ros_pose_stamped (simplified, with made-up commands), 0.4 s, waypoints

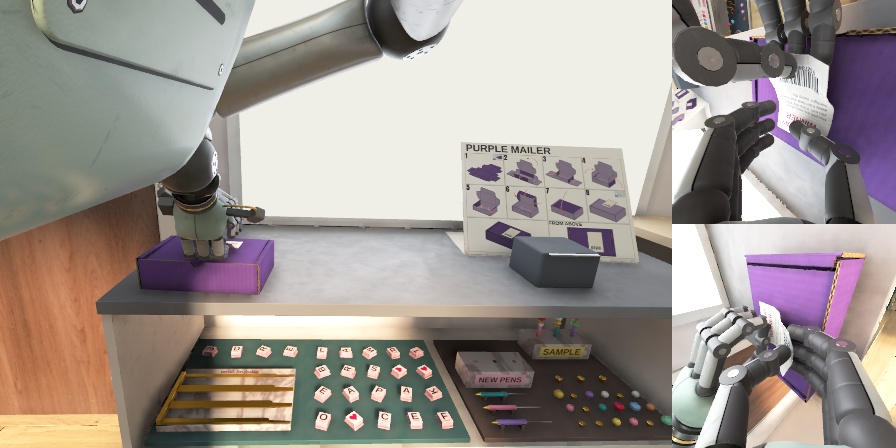R 564 28 813, 72 11 -69, -69 -3 -72, 0, tips 0 -1 140, 23 12 147, 0 14 146, -23 12 147. L 633 22 803, -4 -64 -77, 5 76 -64, 16, tips 0 15 143, 23 -18 147, 0 -18 146, -23 -18 147. Base. Camera -57 -166 1029, 96 -4 -28, -4 -100 4
right_pose: {position: {x: 0.5638, y: 0.0282, z: 0.8126}, orientation: {x: -0.674, y: 0.625, z: -0.245, w: 0.309}}
right_gripper: {position: 0.0000}
right_thumb: {thumb_x: 0.0000, thumb_y: -0.0013, thumb_z: 0.1401}
right_index: {index_x: 0.0230, index_y: 0.0123, index_z: 0.1468}
right_middle: {middle_x: 0.0000, middle_y: 0.0145, middle_z: 0.1457}
right_ring: {ring_x: -0.0230, ring_y: 0.0123, ring_z: 0.1466}
left_pose: {position: {x: 0.6328, y: 0.0221, z: 0.8033}, orientation: {x: -0.032, y: -0.939, z: 0.341, w: 0.009}}
left_gripper: {position: 0.0156}
left_thumb: {thumb_x: 0.0000, thumb_y: 0.0152, thumb_z: 0.1434}
left_index: {index_x: 0.0230, index_y: -0.0178, index_z: 0.1466}
left_middle: {middle_x: 0.0000, middle_y: -0.0181, middle_z: 0.1465}
left_ring: {ring_x: -0.0230, ring_y: -0.0182, ring_z: 0.1466}
base: {forward: 0.0000, left: 0.0000, turn_left: 0.000}

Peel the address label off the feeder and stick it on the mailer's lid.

right_pose: {position: {x: 0.5553, y: 0.0294, z: 0.8159}, orientation: {x: -0.674, y: 0.625, z: -0.244, w: 0.309}}
right_gripper: {position: 0.0234}
right_thumb: {thumb_x: 0.0000, thumb_y: -0.0174, thumb_z: 0.1431}
right_index: {index_x: 0.0230, index_y: 0.0199, index_z: 0.1468}
right_middle: {middle_x: 0.0000, middle_y: 0.0267, middle_z: 0.1460}
right_ring: {ring_x: -0.0230, ring_y: 0.0200, ring_z: 0.1467}
left_pose: {position: {x: 0.6317, y: 0.0219, z: 0.7987}, orientation: {x: -0.031, y: -0.940, z: 0.340, w: 0.012}}
left_gripper: {position: 0.0319}
left_thumb: {thumb_x: 0.0000, thumb_y: 0.0318, thumb_z: 0.1475}
left_index: {index_x: 0.0230, index_y: -0.0181, index_z: 0.1467}
left_middle: {middle_x: 0.0000, middle_y: -0.0175, middle_z: 0.1462}
left_ring: {ring_x: -0.0230, ring_y: -0.0178, ring_z: 0.1463}
base: {forward: -0.0002, left: 0.0000, turn_left: 0.000}
